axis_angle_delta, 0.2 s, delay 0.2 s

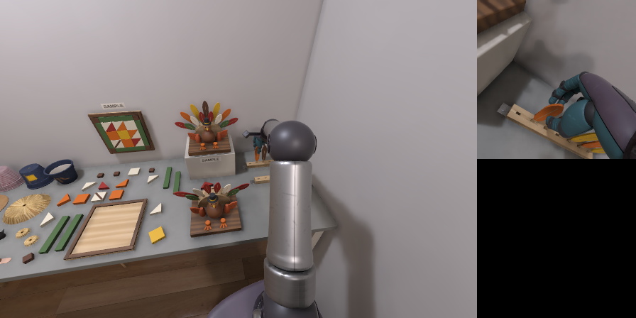R 696 -224 115, 6 -1 -100, 98 -18 6, 19, tips 15 30 125, 24 63 125, 6 63 125, -10 40 66, -21 39 60. Base. Head -20 40. Camera 23 124 681, 72 -26 -64, -34 -94 0

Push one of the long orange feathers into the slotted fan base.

position: 0.0 0.0 -0.2; gripper: 1.1; thumb: 0.0 0.6 0.0; index: 0.0 -0.5 0.0; middle: 0.0 -0.5 0.0; ring: 0.0 0.0 0.0; little: 0.0 0.0 0.0
head: 0.2 0.1
